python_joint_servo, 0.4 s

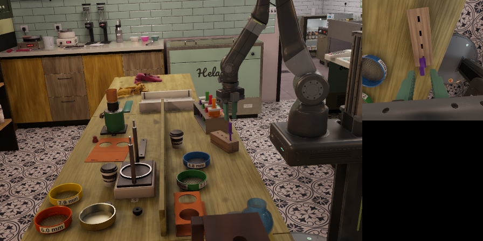R joints 14 28 121 0 31 54, 335 -138 158, 0 0 -100, -93 -37 0, 27. Torso joints 530. Base. Camera 589 1260 657, -3 -94 -34, -100 5 -4
arm.servo_j([0.252, 0.483, 2.110, 0.002, 0.549, 0.935])
arm.gripper.move(0.027)
torso.move(0.530)
base.move(0.000, 0.000, 0.000)

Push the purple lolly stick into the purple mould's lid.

arm.servo_j([0.254, 0.596, 2.127, 0.003, 0.420, 0.906])
